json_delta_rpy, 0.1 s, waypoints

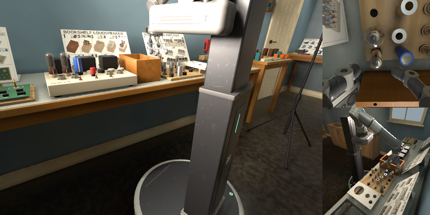R 530 -285 964, 2 -1 -100, -92 38 -2, 55, tips 0 -40 176, 30 125 157, 0 38 178, -30 125 157. Base. Camera -289 625 1086, 57 -71 -41, -77 -64 4

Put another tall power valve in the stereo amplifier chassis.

{"arm": {"position": {"x": 1.3, "y": 0.4, "z": -12.0}, "rotation": {"roll": -0.1, "pitch": 0.0, "yaw": -0.1}, "grip": 0.31, "thumb": {"thumb_x": 0.0, "thumb_y": 4.5, "thumb_z": 0.0}, "index": {"index_x": 0.0, "index_y": -0.2, "index_z": 0.1}, "middle": {"middle_x": 0.0, "middle_y": -4.5, "middle_z": 0.0}, "ring": {"ring_x": 0.0, "ring_y": -0.2, "ring_z": 0.3}}, "base": {"forward": -0.5, "left": 0.0, "turn_left": 0.0}}
